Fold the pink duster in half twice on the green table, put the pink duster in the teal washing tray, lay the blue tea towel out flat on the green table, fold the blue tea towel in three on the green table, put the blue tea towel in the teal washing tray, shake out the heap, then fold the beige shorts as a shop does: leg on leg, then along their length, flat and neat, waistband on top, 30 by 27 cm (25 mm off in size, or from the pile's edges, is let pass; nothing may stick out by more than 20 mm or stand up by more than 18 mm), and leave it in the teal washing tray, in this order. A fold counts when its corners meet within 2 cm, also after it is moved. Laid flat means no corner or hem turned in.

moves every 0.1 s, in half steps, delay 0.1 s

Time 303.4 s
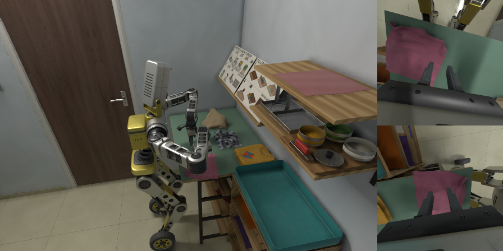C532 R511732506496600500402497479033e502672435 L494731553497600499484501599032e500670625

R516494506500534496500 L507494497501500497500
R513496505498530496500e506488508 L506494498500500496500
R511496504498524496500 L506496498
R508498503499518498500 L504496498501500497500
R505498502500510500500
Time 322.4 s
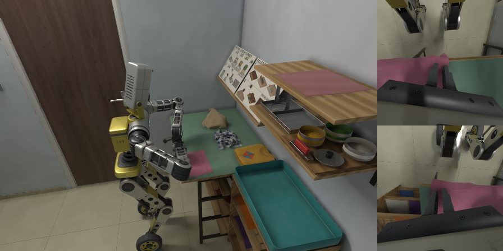C532 R477761508500600500455500589012e483686439 L469761556500600500515500599012e471689626

R500484500500494500500 L500482500
L500494500500502500500
L500500500
hold
hold
R500500500 B495500500
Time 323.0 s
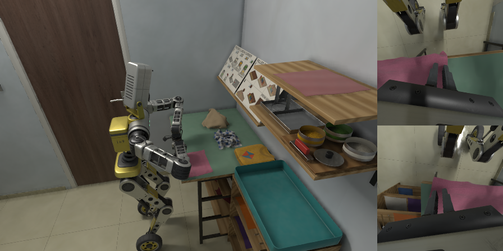C532 R477758508500600500451500587012e483684438 L469758556500600500518500598012e471686627

B482500500
B467500500
B454500500
B446500500
B444500500
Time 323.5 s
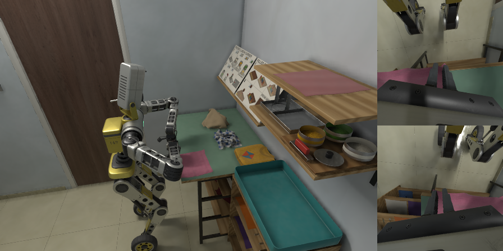C532 R465758506500600500451500587012e470684436 L457758554500600500518500598012e458686624

B447500500
B455500500
B467500500
B483500500
hold
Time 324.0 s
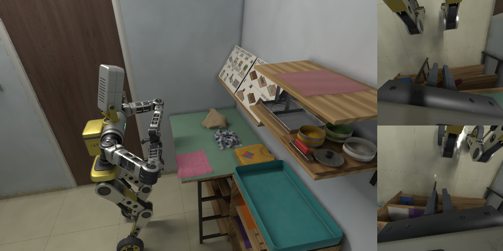C532 R438758502500600500451500587012e444684432 L430757550500600500518500598012e432686620

hold
hold
hold
hold
hold
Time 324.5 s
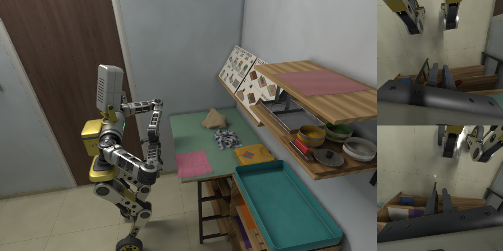C532 R438758501500600500451500587012e444684432 L430758550500600500518500598012e431686620

R508500499500494496503 L508500503500506496503
R518502497502490488505 L517502508502510490506
R526502495502484484500 L523502512504516485500
R531504495501480482504 L526502515505520482505
R533504496502478480500 L531502515505522481500
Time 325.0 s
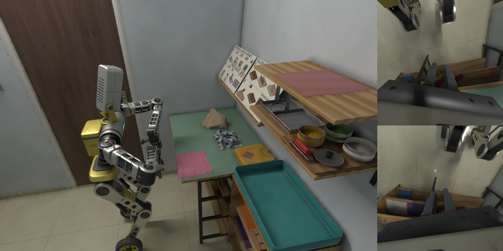C532 R442758501509600501444504582021e443684431 L434758551509600502527496596023e431685620

R535502496504476479505 L532504514504524479505
R535502496503476477500 L532504514503524477500
R533504496503476477504 L531504515505524476505
R532504497501476478500 L528504514506524478500
R530504498501476478504 L526502510506524478505
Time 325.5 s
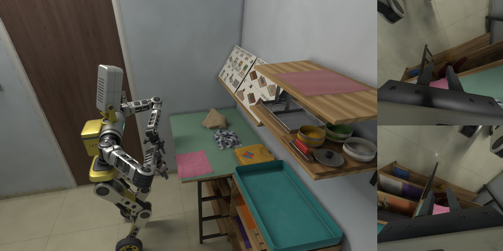C532 R451759500528596508428515568030e439684427 L442759556530596502546484587033e430683623

R527502497503476477500 L524502509506524478500
R523502499503476477504 L521504508504524479504e495494509
R520504500503476477500 L518504507504524479500e495494509
R515504500503476477500 L516502506506524478504
R513502499500478476500 L513502505508522477500
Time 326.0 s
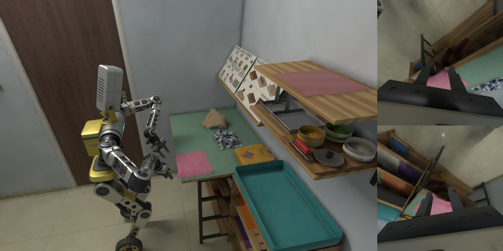C532 R458760499545587519420531551038e435686422 L448760558548587497560469574046e429682625

R511502500498478475503e489504490 L511504504509520476500
R511502500495480474500 L509504505512520477500
R508502499493482475500 L506504504515518478504
R506502499493482475500e486522493 L506504504516518476500e504520494
R508502499493482473500 L506502504516518476500e496534500
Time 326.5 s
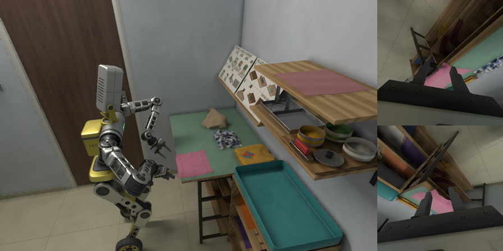C532 R460761499560575526421552533041e431688420 L451761559565575495564448557050e429684624

R507502497493482473500 L504502505516518478500e491538504
R506502499493482473503e483520492 L504504505516518478503e490536507
R504502500493482473500 L505504502516518476500e489536505
R504502500493482473500e478522490 L505504502514518477500e486536508
R504502500494482472500 L503504501514518477500e483534512
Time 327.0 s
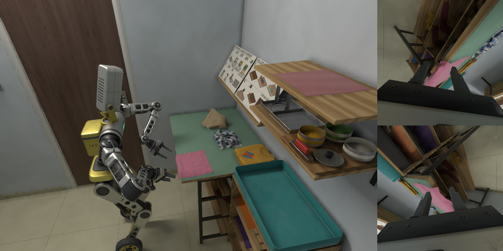C532 R462761499573560533433573516044e427694418 L452762560580560492558427536053e427693625

R504502500494482472500 L503504501516518476504e483532512
R503504503493482475500 L504504500516518478500e482530510
R503504503493482475500e488514497 L506504499516518478500e481528512
R504504505493480473500 L506506499516518476500e481526512
R506504504493482473500 L506508499514518477500e479526511
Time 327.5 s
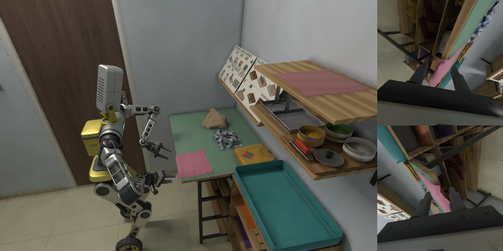C532 R463762499580543543452588500044e424698416 L453763560589543485545412515057e422702628

R509504505495488474500 L508508499510512478500e478530510
R511506504500494476500 L512506497508506479503e478534505
R511504506503498481500 L512504497505502481500e482532499
R509502507503500486500 L510504498503500486500e488524497
L508502499501500493500
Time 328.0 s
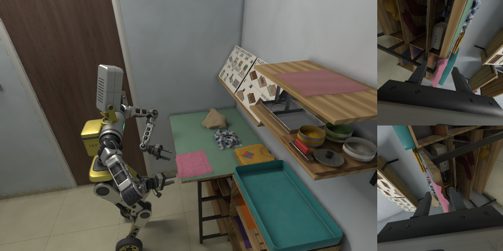C532 R466763501583526549473596495044e424702418 L456764560595526481528404504060e417710629

R501500502
L500500500
hold
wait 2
R505500502 L506500498
R511500504 L512500497e493506505
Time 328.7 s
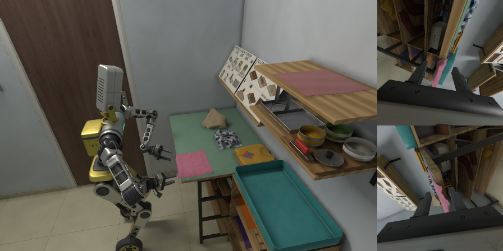C532 R466763501584524548474597496044e425704419 L457765559595525481526403504060e416712629

R517500508 L518498497e490508507
R520500511 L521498498500500500497e490506507
R521500513 L523500497e494504502
R521500513 L523500497e497504499
R517500508 L518500497e496504500
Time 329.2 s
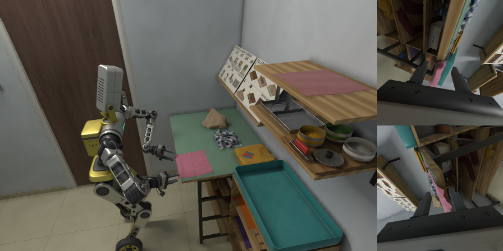C532 R471763504584524549474597496044e427704421 L462765558595525481526403504057e414713630

R511500504 L512500497e493506503
hold
R501500502
hold
hold
R500500500500500500495 L500498500500500500494
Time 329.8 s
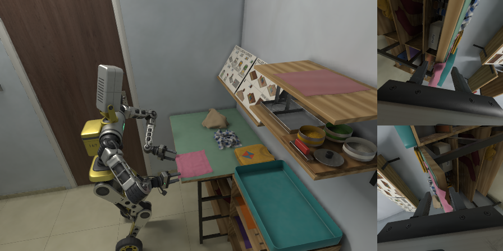C532 R473763505584524548474597496044e429704422 L464764558595525481526403504057e413714630

hold
hold
hold
R500500500500500500492 L500498500500500500489
L502498499
R500498500500500500490 L502496499500500500487
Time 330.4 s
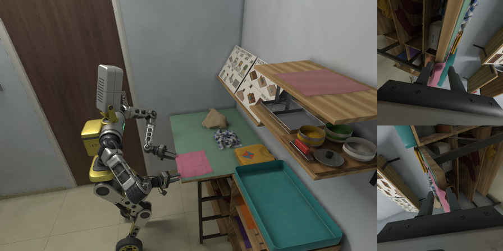C532 R473763505584524548474597496031e429704422 L464764558595525481526403504040e413714631

hold
R502498499500500500490 L500496500500500500488
L501496502
R501498502500500500496 L503496501500500500492
L502496499
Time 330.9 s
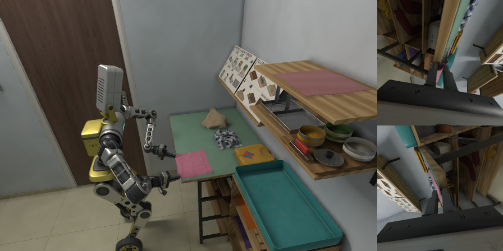C532 R473763505584524548474597496011e429704422 L464763558595525481526403504015e414713631

R500500500500500500497
hold
R500500500 L500500500500500500495
hold
L500498500
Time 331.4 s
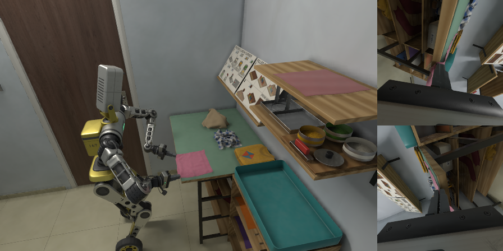C532 R473763505584525548474597496002e429704422 L465763558595525481526403504000e414713631

hold
hold
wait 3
L494500501499498498510
L487500501501496497518
L483502501503494497500
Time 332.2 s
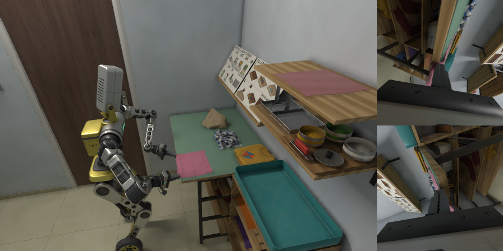C532 R473763505584525548474597496002e429704422 L464762558595524482525403504000e413714631

L479502502502492495522
L484504503502488490500
L491508504505484487519
L499512503506482484500
L503514501505482482507
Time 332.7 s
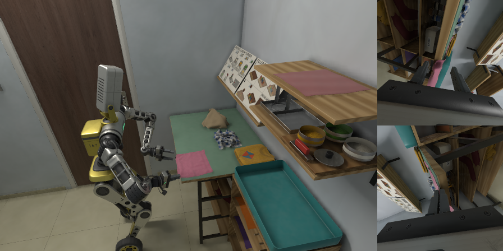C532 R473763505584525548474597496002e429704422 L460763559598518492518402503059e412720627

L503512501504488485500
L502508499503492492500
L502504499
hold
L501502502500500500500
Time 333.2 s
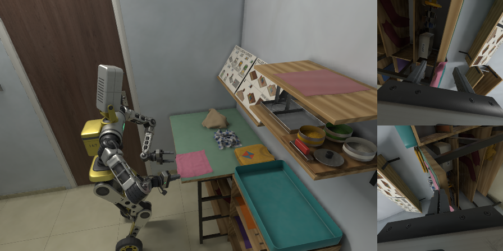C532 R473763505584525548474597496002e429704422 L461766559600507502507400501066e411727620

hold
hold
hold
L502498499499498498500
L506498498501494497497
L508496499501492497500
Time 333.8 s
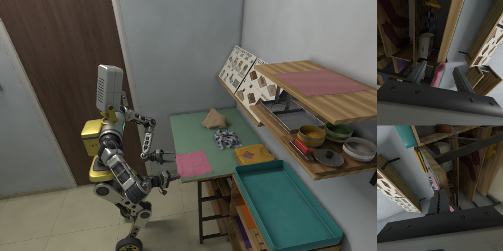C532 R473763505584525548474597496002e429704422 L461766559600507503507400501066e411727620

L511496500501492497500
L512494502501492497500
L513494501501492497497
L513494501
L512492502
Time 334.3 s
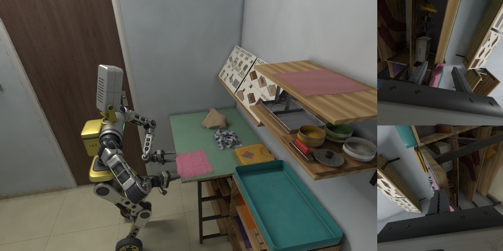C532 R473763505584525548474597496002e429704422 L464765559599504510504400501060e412728617

L508488503
L503486501500500500496
L500486500
L500486500500500500495
L498486501
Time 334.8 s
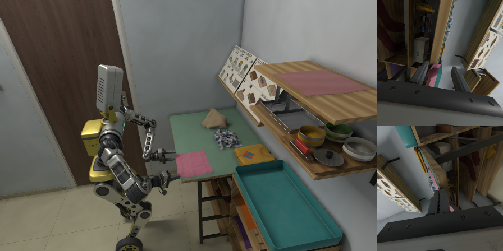C532 R473763505584525548474597496002e429704422 L465762559599504511504400501056e412727617

L496488500500500500495
L493490499
L493492499499500498496e491506504
L493494499e489508505
L496496500
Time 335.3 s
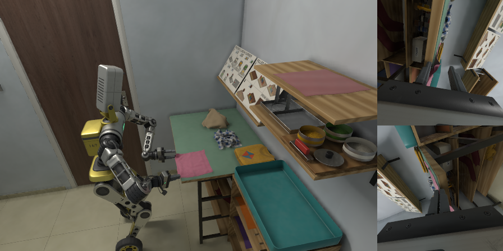C532 R473763505584525548474597496002e429704422 L464759559599504511504400501042e412727619

L499496498
hold
hold
hold
L503500501501502502497
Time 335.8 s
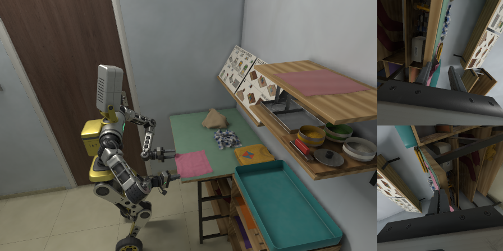C532 R473763505584525548474597496002e429704422 L464758559599503511503400501042e411727619

L503500503501506502500
L505500502499508503497
L505500502498508505492
L505500502498510505500
L505500502500512504488
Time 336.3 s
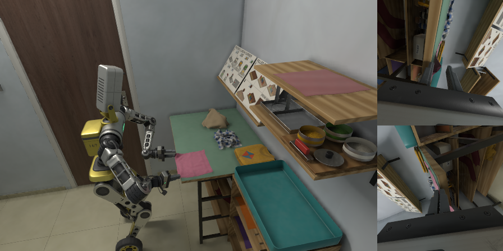C532 R473763505584525548474597496002e429704422 L465758559600507505507400501031e411725622

L503502501498512505500
L500506500498510505489
L500508500498510505500
L500510500498508505495
L500510500498506505500
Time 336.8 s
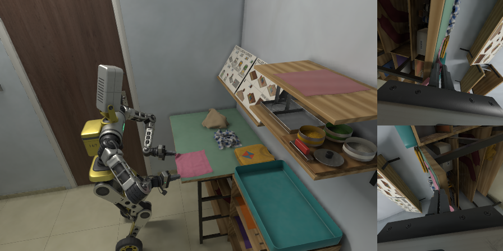C532 R473763505584525548474597496002e429704422 L465759559599511494511401502001e411721627

L500508500500504504500
L500504500
L500502500500502500500
hold
hold
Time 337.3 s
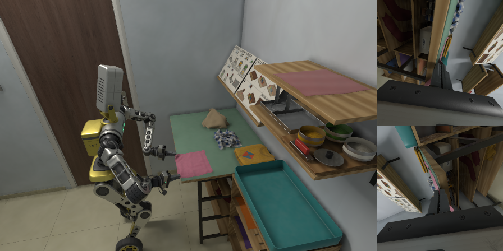C532 R473763505584525548474597496002e429704422 L465761559599514492514401502001e410720628

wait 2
R502488499499500503500 L502490499499500507500
R506474498499500507500 L504480498497502514500
R508462494498500510500 L504470500496502521500
R508456494499500513500 L504464498494504527500e510456524
R508450492497500519500 L503456497493504529500e514448522
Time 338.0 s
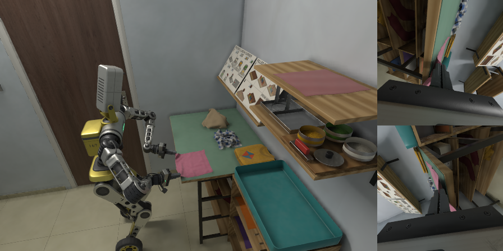C532 R474758504583529548470595495002e427700419 L466757559597523490523403504001e411716631

R507446491496500521500 L502450495494502531500e515448520
R506444489496500526500 L503448492495502533500e517448514
R505444487494500531500 L502446490495502533500e520444506
R503446486495500533500 L502446488495500533500
R500448485496500532500 L502448484496500530500
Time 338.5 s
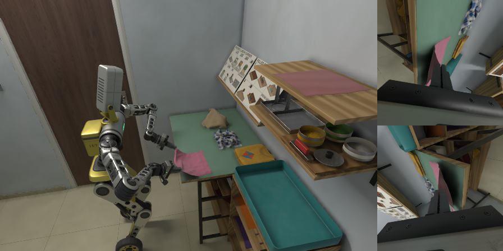C532 R476743502574548546450586491002e422685412 L467743558586549486550414508001e416702636

R500448485496500530500 L502448484496500530500
R500446485494500531500 L500446485496500530500
R497442484494500531500 L497442484495500533500
R495438483495502533500 L495436485495500533500
R493434483496500530500 L491432484495500528500
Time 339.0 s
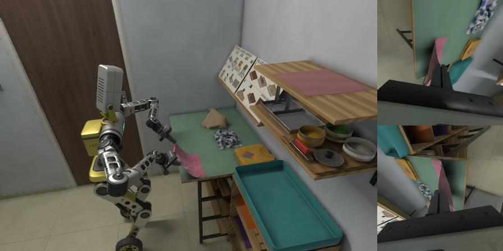C532 R476727497558569544428568488002e416674409 L467728553569571483573432512001e421688634

R488432483497500528500 L488432483496500526500
R486430482496500526500 L487430484498500525500
R484430483496500526500e500470504 L484430483496500526500e512448482
R480434485497500528500e503466507 L482436484494500527500
R480442485496500530500 L479442487496500530500
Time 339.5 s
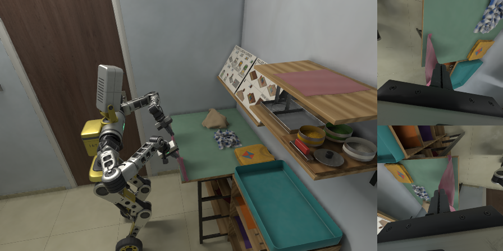C532 R473708492539583541413547486002e414667409 L464708549549585480587453514001e425674630

R483474490495500528500 L483472490495500528500
R487514495497500523500 L487514495497500523500
R491536500498500516500 L493536499498500516500
R496536500498500510500 L495538498498500510500
R497524499 L497526499
